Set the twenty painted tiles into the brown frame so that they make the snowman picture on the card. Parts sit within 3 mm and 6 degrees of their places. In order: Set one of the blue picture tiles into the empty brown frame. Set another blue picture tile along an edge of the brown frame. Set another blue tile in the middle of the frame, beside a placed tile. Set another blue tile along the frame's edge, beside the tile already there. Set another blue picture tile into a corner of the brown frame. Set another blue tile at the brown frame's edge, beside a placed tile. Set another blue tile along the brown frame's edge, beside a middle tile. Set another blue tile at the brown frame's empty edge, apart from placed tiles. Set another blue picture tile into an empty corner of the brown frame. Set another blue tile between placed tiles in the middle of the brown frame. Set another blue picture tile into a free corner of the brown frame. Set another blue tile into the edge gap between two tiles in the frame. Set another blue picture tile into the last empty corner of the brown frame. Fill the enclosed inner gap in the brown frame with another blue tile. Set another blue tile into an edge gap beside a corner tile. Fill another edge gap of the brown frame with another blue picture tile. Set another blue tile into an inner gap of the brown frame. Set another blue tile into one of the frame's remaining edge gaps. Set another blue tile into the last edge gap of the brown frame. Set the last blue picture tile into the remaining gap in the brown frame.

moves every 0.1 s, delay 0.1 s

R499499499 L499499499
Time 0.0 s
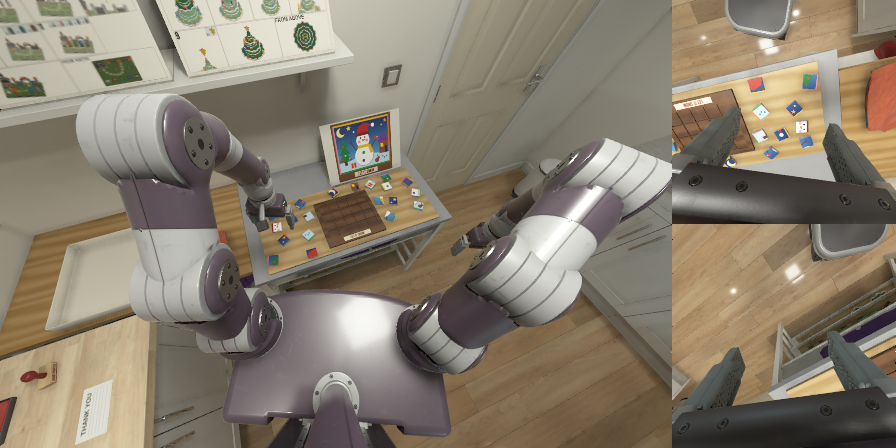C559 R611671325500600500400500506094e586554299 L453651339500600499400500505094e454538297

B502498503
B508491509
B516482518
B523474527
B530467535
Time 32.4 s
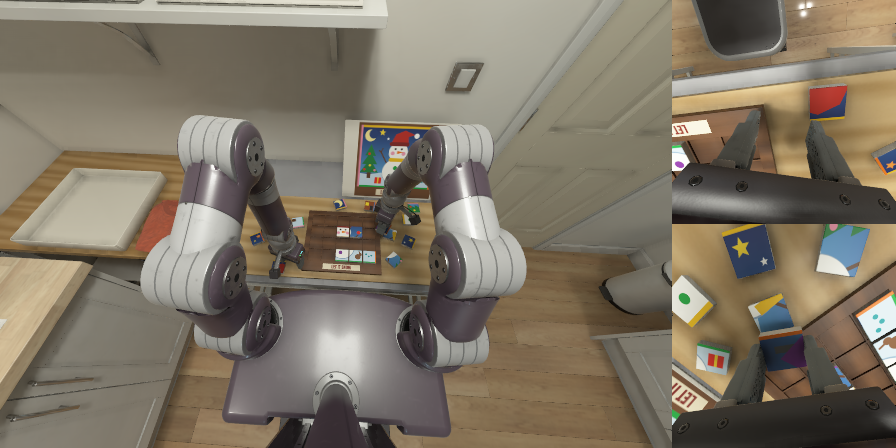C559 R541677353501600500455500411044e544560317 L461680318500600500405500532053e460553310

R479505496500476500500 L475503498500486501500
R489504497500488500500 L487502499500493501500
R497502498500496501500 L495500501
R500500499 L499499501501499500500
L500498500
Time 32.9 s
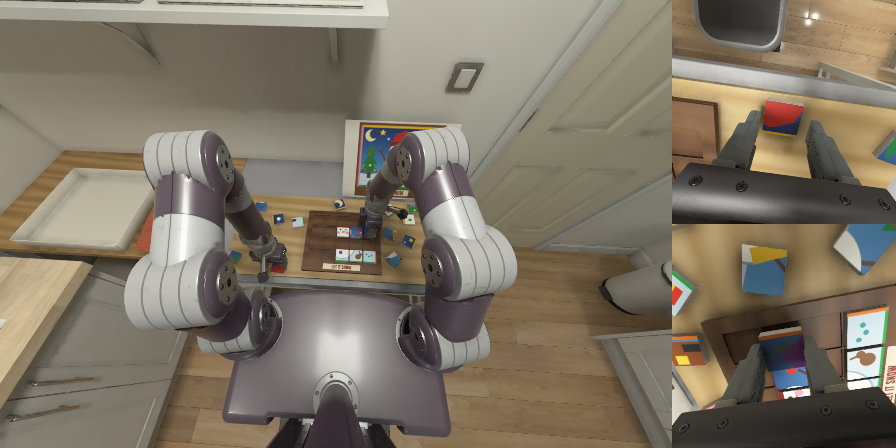C559 R531680351500600500493500400044e538562317 L449682317500600500400500510053e451555307

hold
hold
hold
hold
R501499499
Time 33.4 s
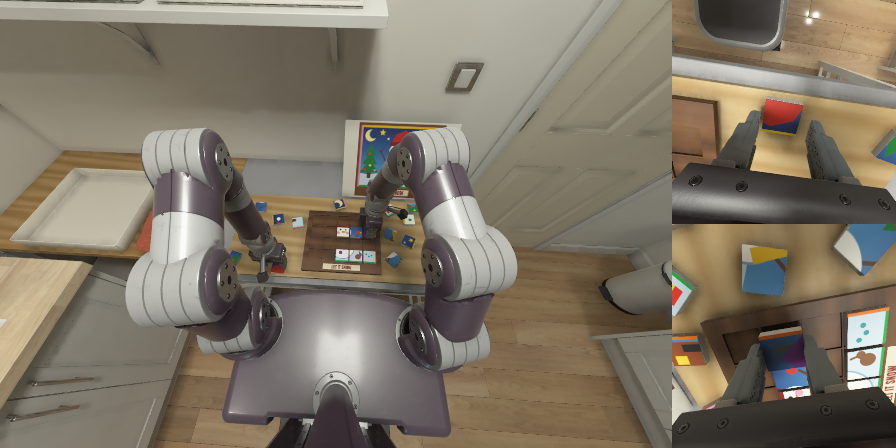C559 R531680351500600500493500400044e538562317 L449682317500600500400500509053e451555307

L501499499
R501499499
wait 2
R500503499500499500500 L501505500
R499507500501498500500 L502510500499500500500
R499508500 L502511499
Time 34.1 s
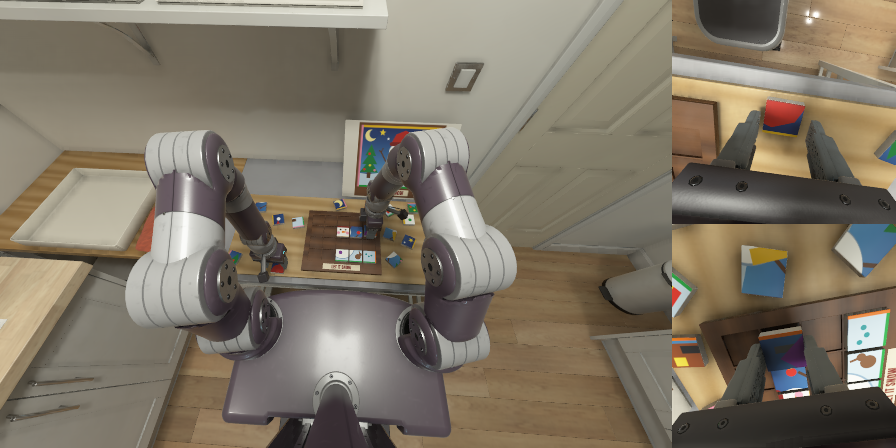C559 R531681351500600500494500400044e538562317 L450683318500600500400500509053e451556307

R500508499 L501510498
R500506499 L500507499
R500504500 L500504499
hold
hold
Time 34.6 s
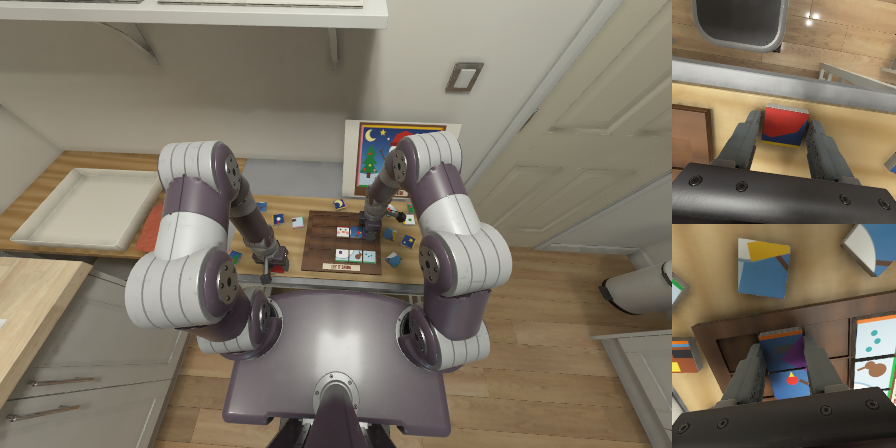C559 R531685352500600501494501400044e538566319 L450688317500600499400500509053e451561308

hold
R500499498500500500510 L500499499500500501485
R500499499500500500509
hold
hold
L501499500
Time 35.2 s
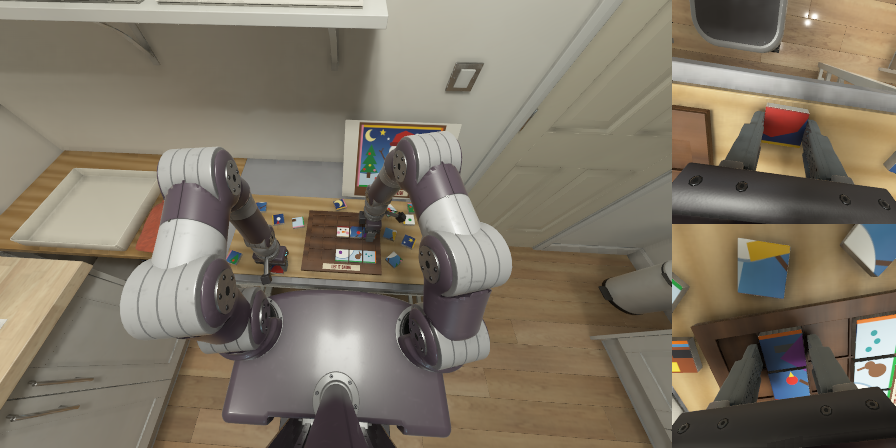C559 R531685352500600501494501400053e538566319 L450688318499600499400499509044e452561306

R501496499 L501494499501500500492
R502492499500501500500 L502488500
R508488503500507500500 L510483506
R517486510500514500500 L520480514
R528488517500524500500 L533482525
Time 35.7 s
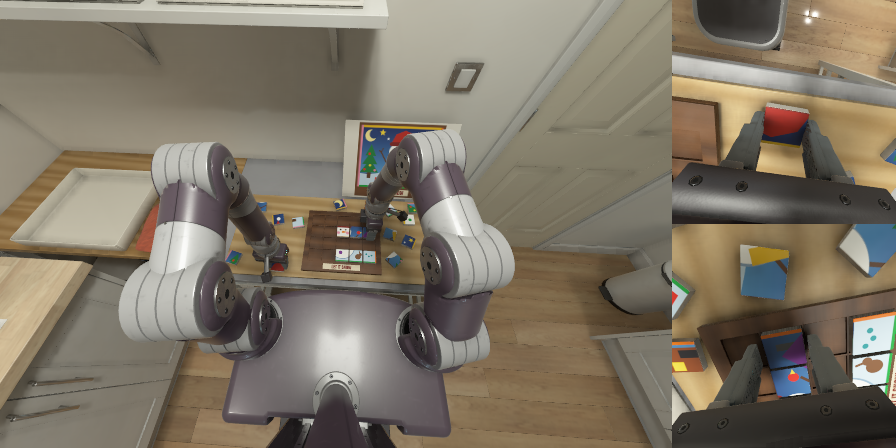C559 R533682352500600501490501401053e539564318 L452683319499600500400499509044e453557304

R537491522500532500500 L544487534499499499500
R542495525500535500500 L550492538
R542498525500536500500 L551497539
R542499525500537499500 L551499539501499498500
R542500524500537499500 L550500539
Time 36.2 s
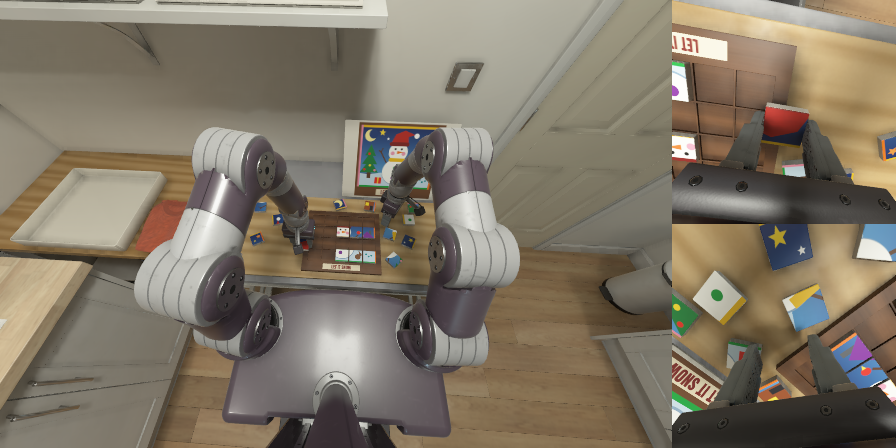C559 R554678366499600500432500427053e553567323 L477677339498600499400498508044e470558310

R542501524501537499500 L550501539501499499500
R542502524501536499500 L549502539
R538504523500532500500 L545504535
R531506519500527500500 L538506529
R520505512501519499500 L525505520501499499500
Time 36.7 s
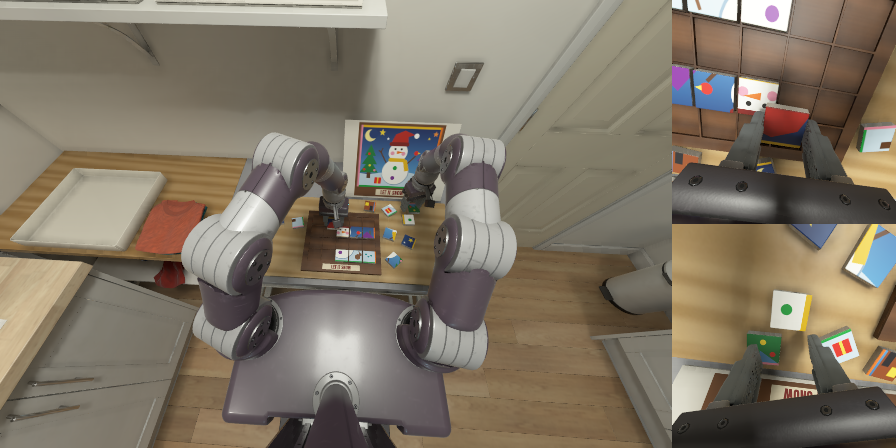C559 R576680379499600499401499484053e565577328 L502679360498600499400498507044e483570320

R510503505501510499500 L512503510
R502500502 L503501503
R499499500
L499500499
hold
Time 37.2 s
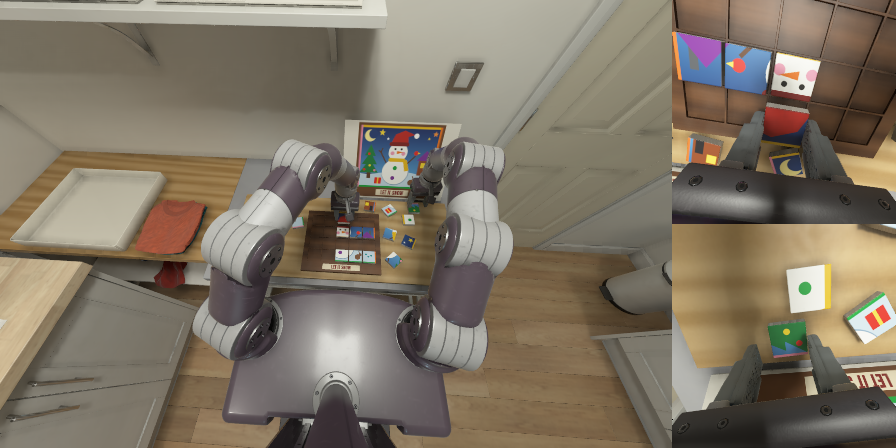C559 R580681382500600500400500497053e567579329 L507680364499600500400499506044e485573321

hold
hold
L498499499
R498499499 L497499499
hold
hold
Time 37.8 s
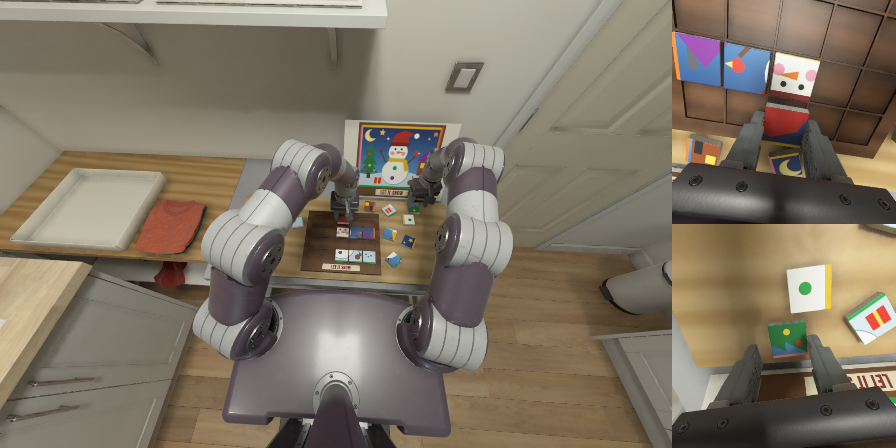C559 R580681382500600500400500497053e567579329 L507681364499600500400499506044e485573321

R499498499
hold
R498499499500501500500 L499501499
R497499498500502500500 L499505499499500499500
R497502498500503500500 L500508499
R496507499500504499500 L500508500
R497510499 L499507499
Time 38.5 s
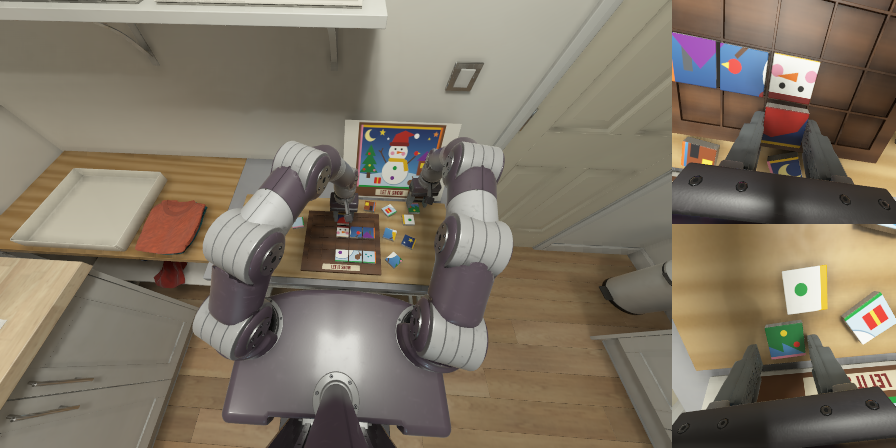C559 R579682381500600500400500500053e566579329 L507683364500600499400500506044e485574322

R498510498500501500500 L499505499
R499508499 L499502499
R500505500
R499502499 L499500499500501500500
hold
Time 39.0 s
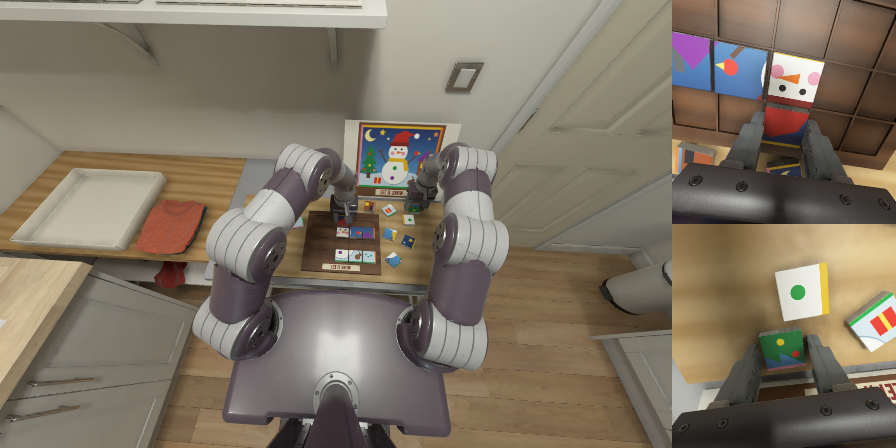C559 R579687381500600500400500503053e566583331 L507686364500600499400500506044e485576323

R499499499 L500500499500500500500
hold
hold
R499499499500500500485 L499500499500500500510
L499500499500500500509
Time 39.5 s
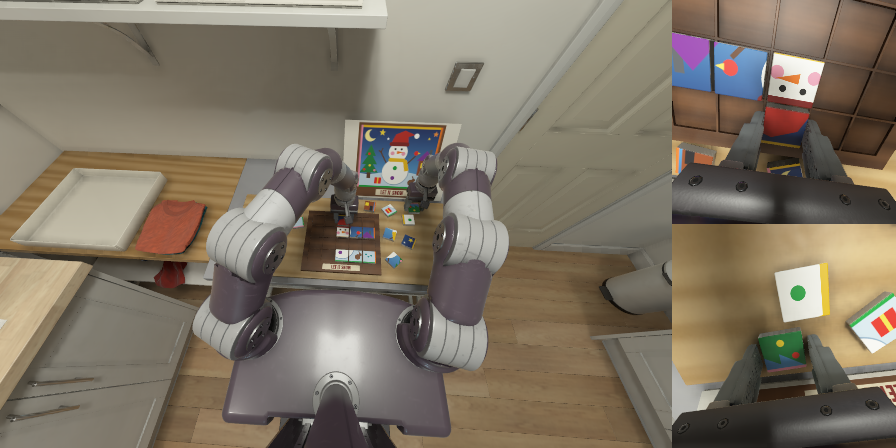C559 R579687381500600500400500503053e566583331 L507686364499600499400499506045e486576323

hold
hold
R499496499500500500492 L499497499
R499491499 L499493499
R493484497500497500500 L494489498500499500500
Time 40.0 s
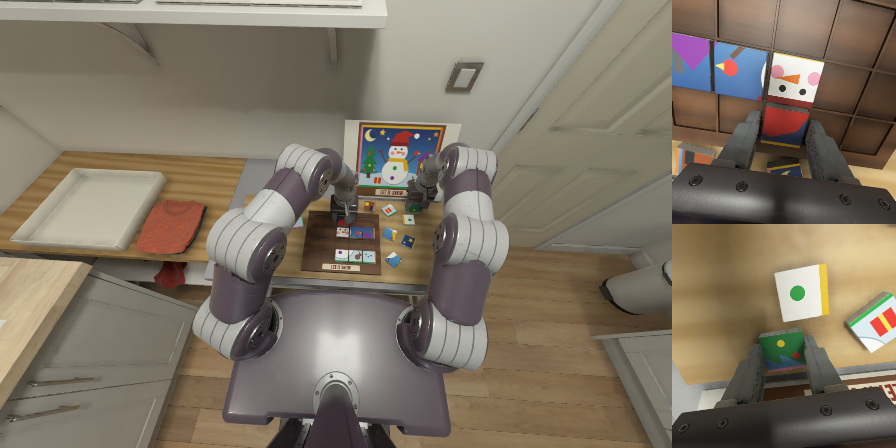C559 R578687381500600500400500503044e566583330 L507685364499600499400499506053e485576323

R483479492500493500500 L485486496500497500500
R468479486500486500500 L472486493500495500500
R452482480500479500500 L459489490500493500500
R442488477500475500500 L452493488500492500500
R439495475499473500500 L449496488500491500500
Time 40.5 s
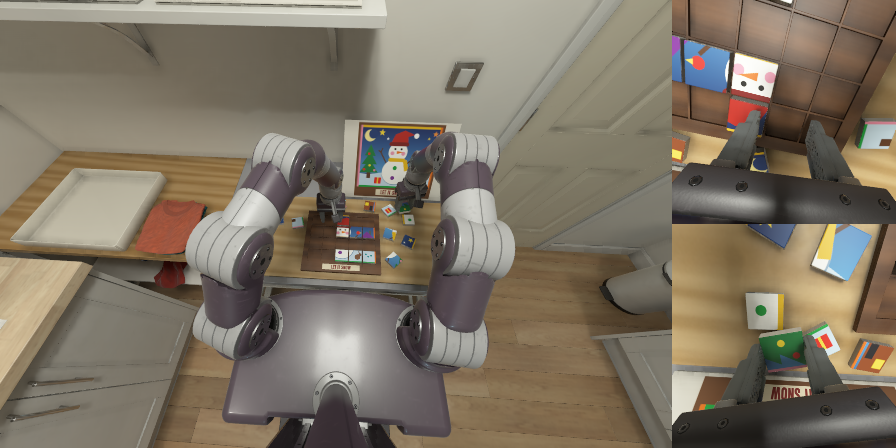C559 R559677373501600501404501472044e554569325 L491679360500600499400500496053e475567320

R439498475499472501500 L448499488500490501500
R439499475499472501500 L448500488500490501500
R439500475500473501500 L449500488500490501500
R439500474500473501500 L449499488500491501500
R438499475499472501500 L448499487500491501500
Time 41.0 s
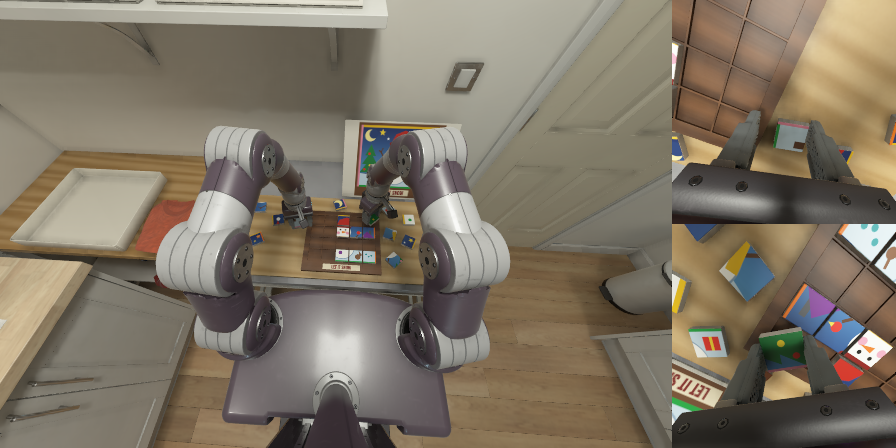C559 R529677361501600501427501432044e539564320 L466679355500600500402500479053e463562318

R438499475499472501500 L448500487500490501500
R439501475500473501500 L448501488500490501500
R440502475500473501500 L449502488500491501500
R443504477499474501500 L453503488501491501500
R449505480499477501500 L457505489501492501500
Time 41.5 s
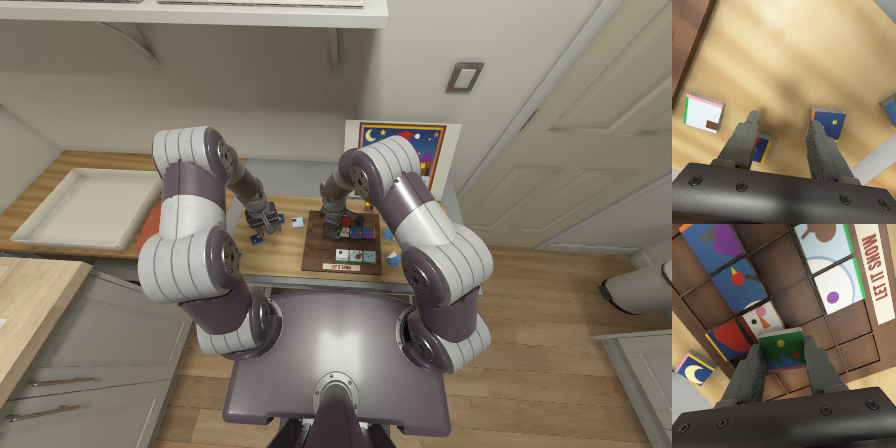C559 R496677348501600501471501404044e520564312 L438679348501600500407501462053e446561315

R462505484500483501500 L468505492500494502500
R477504490500490501500 L481504496
R490503495500495501500 L492502498500498501500
L498500499
hold
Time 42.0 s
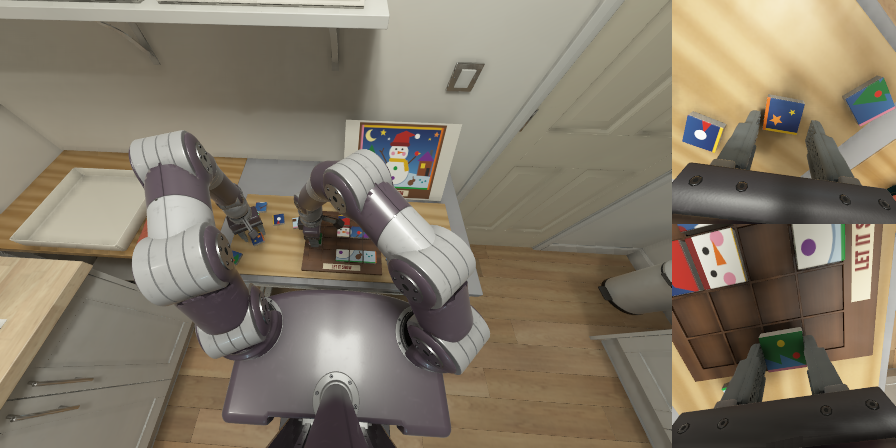C559 R481680342500600500493500400044e509567309 L426682345500600500411500455053e438562314

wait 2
L501499499
R502499500 L502499499
hold
L502499499
hold
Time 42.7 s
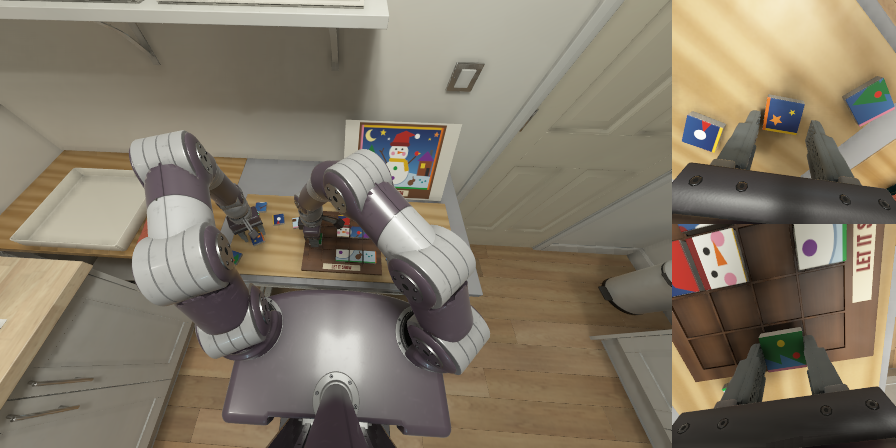C559 R482680342500600500493500400044e509568309 L426682345499600500411500455053e438562314

hold
R501503497 L501504499500501500500
R501507496500500501500 L502509499500502500500
R501508497 L501511499
R501507499 L501510499
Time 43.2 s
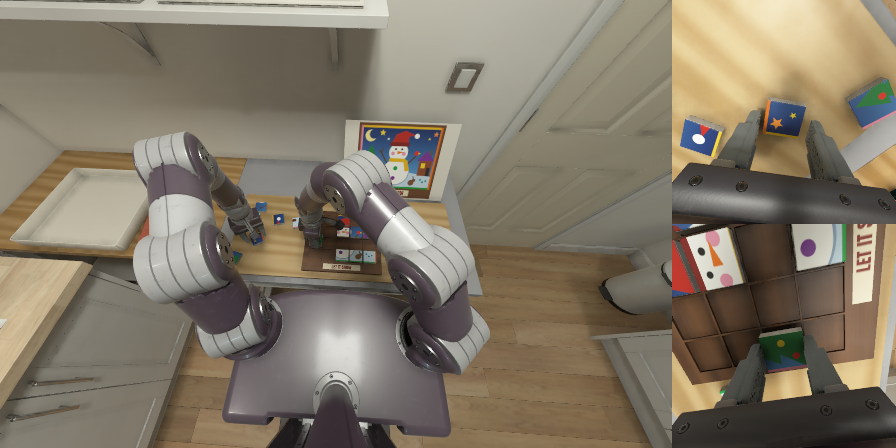C559 R482682342500600500493500400044e509568309 L427684345500600500410500456053e437564316

R501506499 L501507499
R501504499 L501504499
R501502499
hold
hold
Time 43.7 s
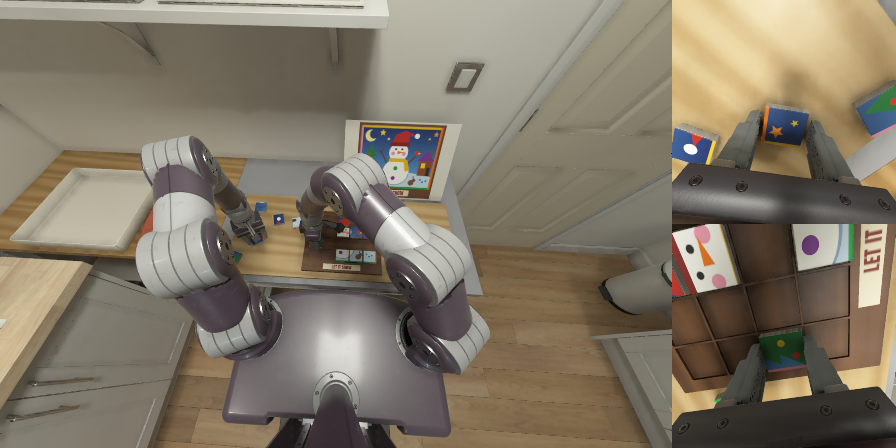C559 R482685342499600500493500400044e508571310 L427688345500600500410500457053e437567317

R501499499500500500510 L501499499500500501485
R501499499500500500509
L501499499500500500500
hold
L500498499500500500492
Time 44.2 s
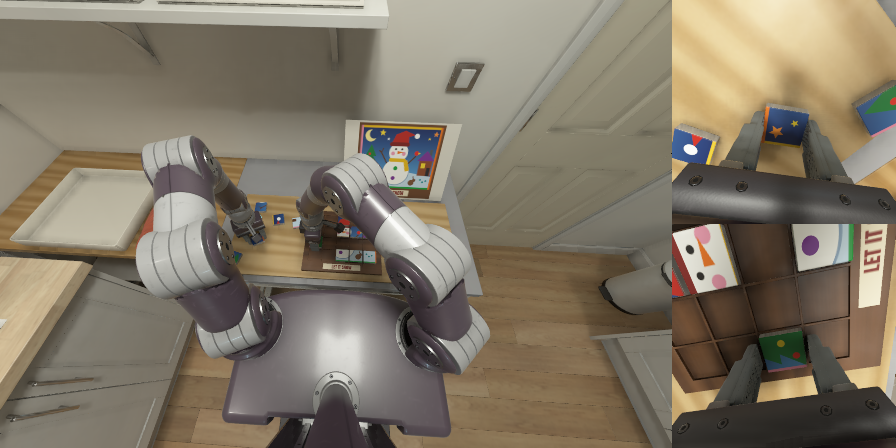C559 R482685342500600500493500400053e508571310 L427688345499600500410499457044e437567317

R501496499 L501494499
R502492499 L503488499
R510488501 L512482501500501500500
R520486504 L523479503500503500500
R534488509 L539481505500505500500
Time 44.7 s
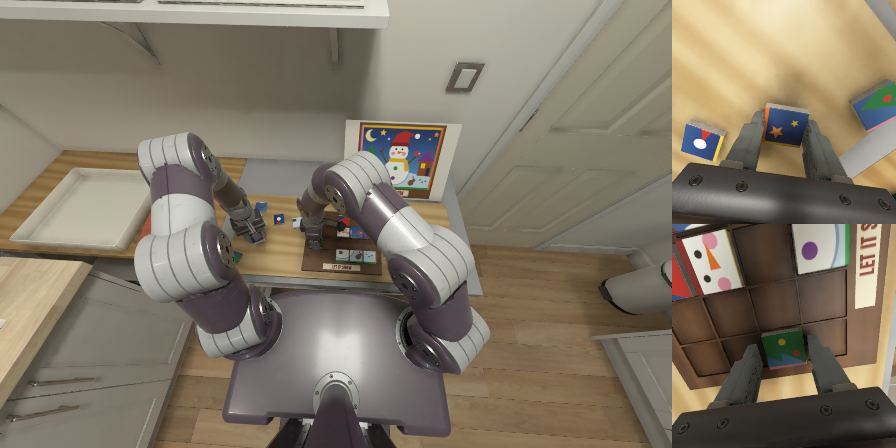C559 R484682342500600500493500400053e510568309 L429683346499600500410499457044e440563315

R544491512500499500500 L552486508500507500500
R549495513 L558492509500508499500
R550498513 L559497508500508499500
R550499513 L559499508500508499500
R550499513 L559499508500508498500
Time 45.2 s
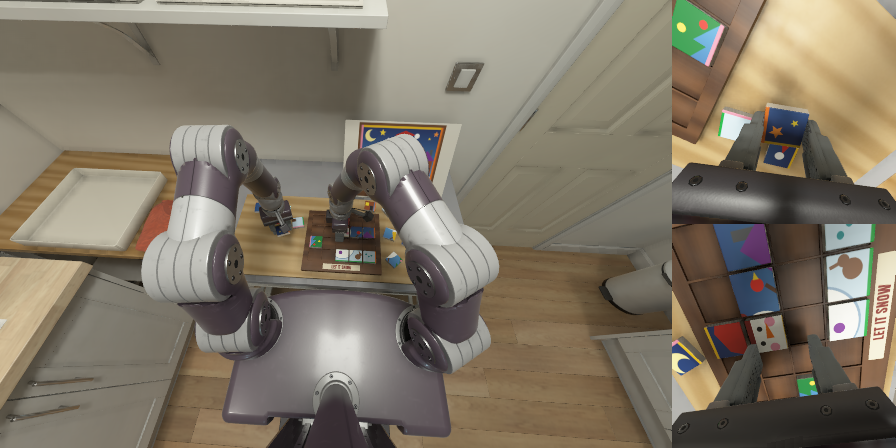C559 R506678349499600500494500400053e524563313 L455677350498600500405498469044e456559315

R550500513500499499500 L559499508500509498500
R550500513 L559500509500509499500
R550499514 L559500509500508499500
R550499514 L559499508500508499500
R550499514 L559499508500508499500
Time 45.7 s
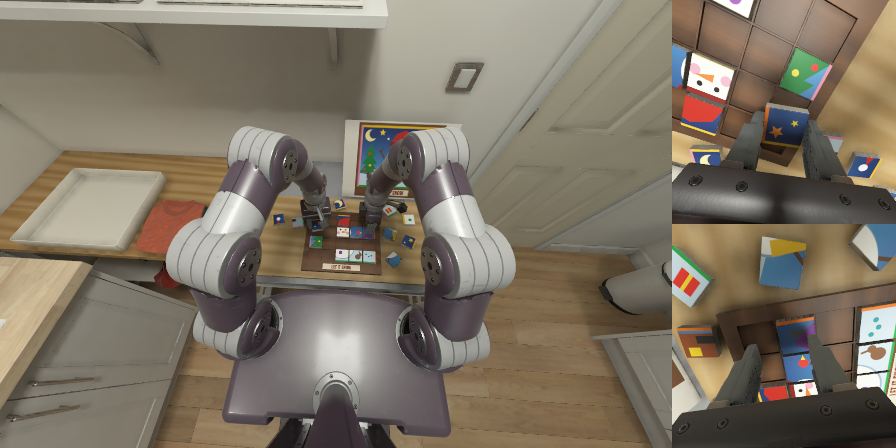C559 R533678356499600500495500400053e540563318 L486678355498600500401498484044e474563317

R550500514500499499500 L559500509500508499500
R550501514 L559501509500508499500
R549502513 L558503508500508498500
R544504512 L552505507500507498500
R537505510 L543506506501506499500
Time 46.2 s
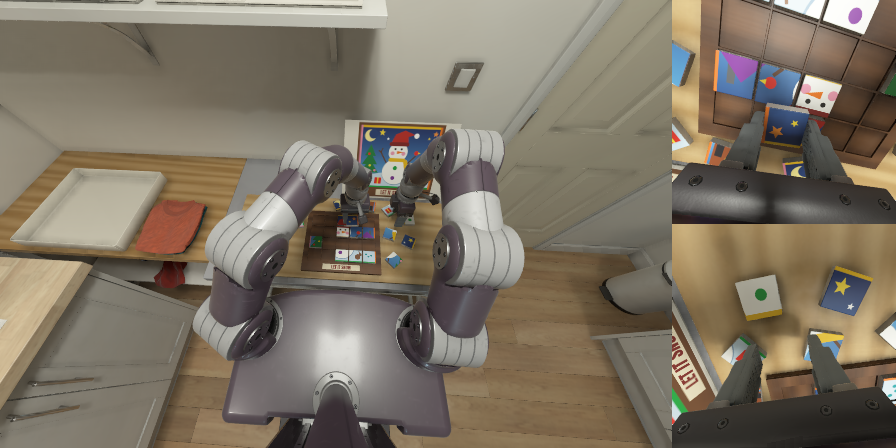C559 R560679364499600500496500400053e556566322 L518678360498600500400498499044e491572318

R524504507 L528505504501504499500
R512503504 L515504502
R504501501 L505502501500501499500
hold
hold
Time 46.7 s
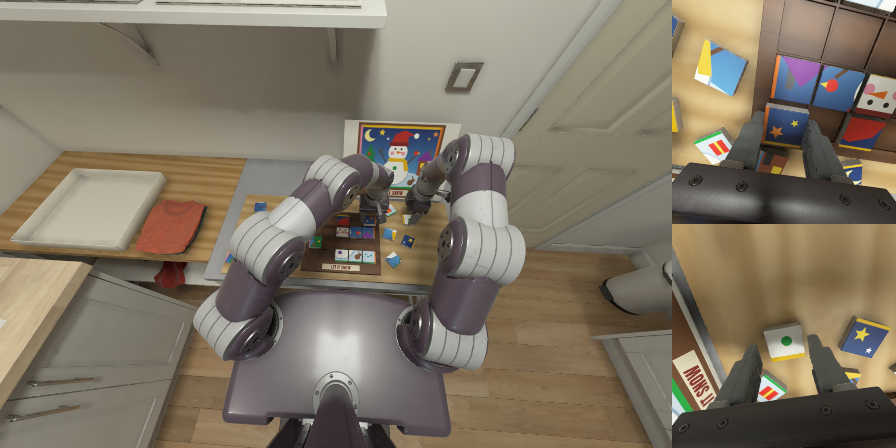C559 R572681368499600500496500400053e563570323 L532681362499600500400499506044e498580319

hold
hold
hold
R497499499 L498499499
hold
hold
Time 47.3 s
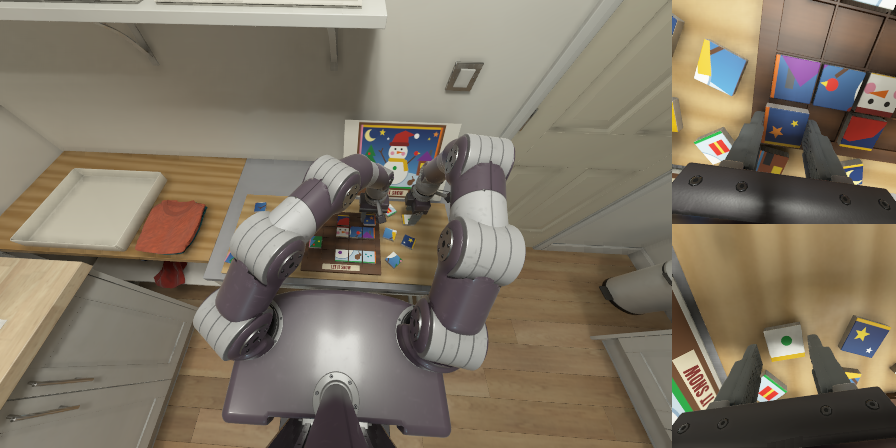C559 R572681368499600500496500400053e563570324 L532681362499600500400499506044e498580319

hold
R498504499500499500500 L498502500
R497510498 L498506500
R497511498 L498508499
R498510499 L499507499
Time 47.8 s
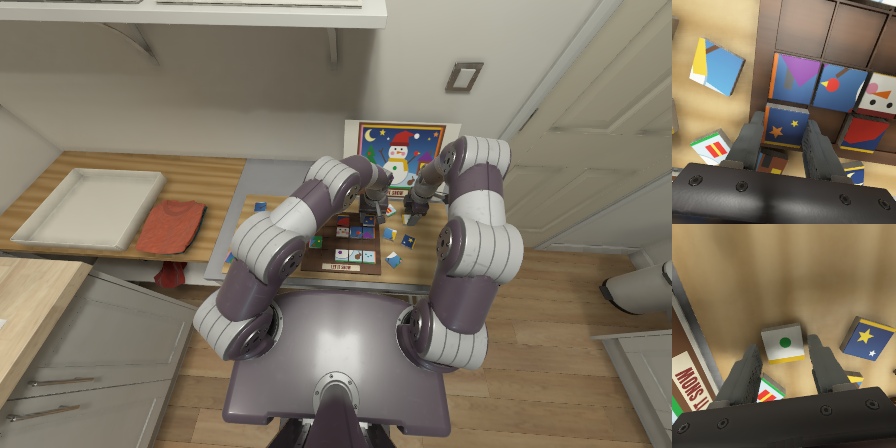C559 R571684368499600500497500400053e563572324 L531683363499600500400499506044e498581320

R499507500 L499505499
R499503500 L499504499
R499500499
hold
L499499499500501500500
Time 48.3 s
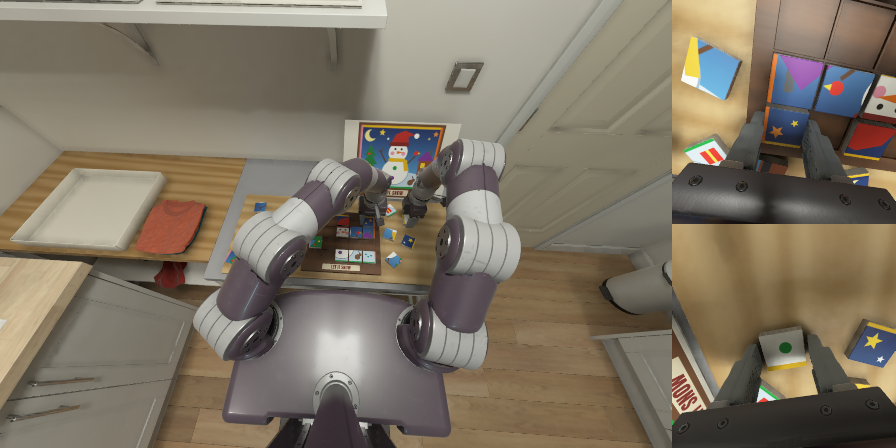C559 R571687368499600500497500400053e563574326 L531686363499600500400499506044e499583320

hold
hold
R499499499500500500485 L499500499500500500510
L499500499500500500509
hold
